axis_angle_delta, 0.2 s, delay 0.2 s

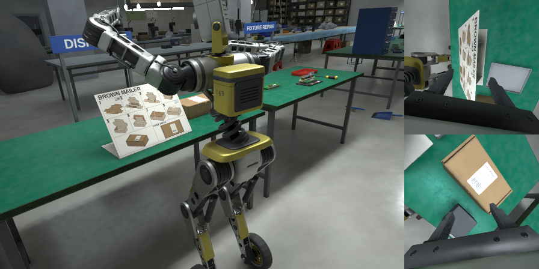R 444 -257 221, 34 5 -94, 87 -38 30, 80. L 427 263 379, -16 1 -99, 99 -6 -16, 80. Base. Camera -812 664 552, 77 -50 -40, -56 -82 -4

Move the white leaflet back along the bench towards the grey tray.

done
